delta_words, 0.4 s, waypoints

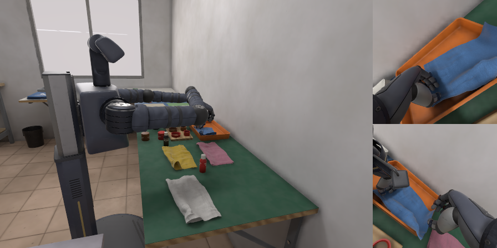R 134 384 1212, 5 100 6, 92 -7 38, 26, tips 15 27 124, 21 67 125, 4 68 125, -13 67 122, -28 70 109. L 107 500 1387, -19 98 -9, -96 -20 -19, 11, tips 15 -34 124, 21 -60 125, 4 -59 125, -12 -61 122, -27 -63 109. Base. Camera 522, 1 33 95, 100 -3 0

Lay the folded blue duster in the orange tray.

R right 0 open 1t500500500i500499500m500500500r500500500l500500500 L right 2 down 1 away 14 tipaway 0 open 2t500500500i500499500m500496501r500500500l500500500 B500500500
